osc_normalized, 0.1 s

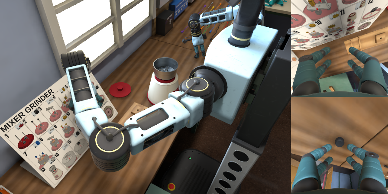R 346 -485 36, -24 -18 -96, 59 -80 0, 36, tips 19 -26 131, 19 26 131, -19 26 131, -19 -26 131. L 426 357 201, -1 0 -100, -23 -97 0, 43, tips 19 30 131, 19 -30 131, -19 -29 131, -19 30 131. Base. Camera -68 674 815, 42 -57 -70, -81 -58 0

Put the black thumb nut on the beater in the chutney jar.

[0.006, -0.002, -0.014, 0.000, 0.000, 0.000, 0.35, 0.000, 0.000, 0.000, 0.000, 0.000, 0.000, 0.000, 0.000, 0.000, 0.000, 0.000, 0.000, 0.000, 0.000, 0.000, 0.000, 0.000, 0.000, 0.23, 0.000, 0.000, 0.000, 0.000, 0.000, 0.000, 0.000, 0.000, 0.000, 0.000, 0.000, 0.000, 0.000, 0.000, 0.000]
